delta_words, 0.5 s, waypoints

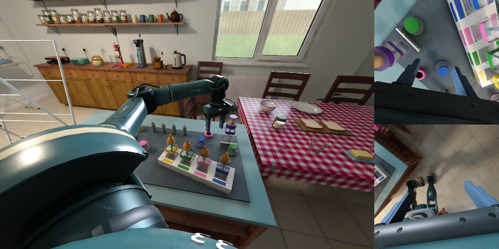R 453 56 -35, 0 100 0, 69 0 -72, 110. L 135 375 488, 4 100 -9, -91 -1 -42, 66. Base. Head 46 36. Camera 532, 0 59 81, 100 0 0

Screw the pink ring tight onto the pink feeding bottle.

R right 0 L left 4 down 71 away 99 tipaway 4 ccw 1 tipleft 2
